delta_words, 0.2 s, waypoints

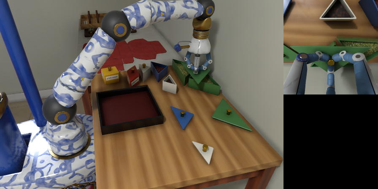R 219 442 813, 1 100 0, 30 0 95, 8, tips 0 -11 131, 11 7 132, -10 6 132. Base. Camera 1384, -1 56 83, 100 2 0

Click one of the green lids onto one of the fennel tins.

R left 9 down 2 away 65 cw 1 close 2t500517487i478486478m522488479 B500500500
